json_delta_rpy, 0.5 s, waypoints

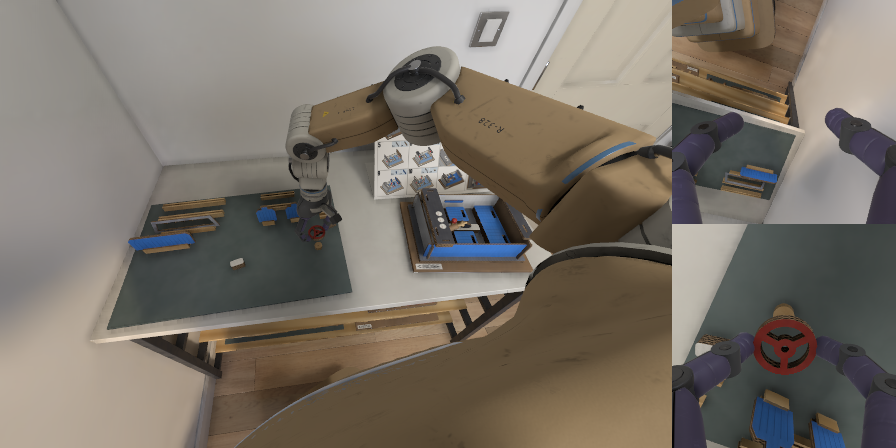R 468 -217 80, 1 0 -100, -13 99 0, 41, tips 0 -28 146, 0 29 146. L 180 298 503, 0 1 -100, 4 100 1, 60, tips 0 39 146, 0 -38 146. Base. Head -31 52. Camera 81 -39 649, 53 -32 -78, -52 -85 0

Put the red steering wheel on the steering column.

{"right": {"position": {"x": -0.7, "y": -0.6, "z": 79.9}, "rotation": {"roll": 0.0, "pitch": 0.4, "yaw": 0.0}, "grip": 0.21, "thumb": {"thumb_x": 0.0, "thumb_y": 6.5, "thumb_z": -1.3}, "index": {"index_x": 0.0, "index_y": -10.1, "index_z": -2.3}}, "left": {"position": {"x": -0.1, "y": 0.2, "z": 0.0}, "grip": 0.48, "thumb": {"thumb_x": 0.0, "thumb_y": 0.2, "thumb_z": 0.0}, "index": {"index_x": 0.0, "index_y": -0.3, "index_z": 0.0}}}
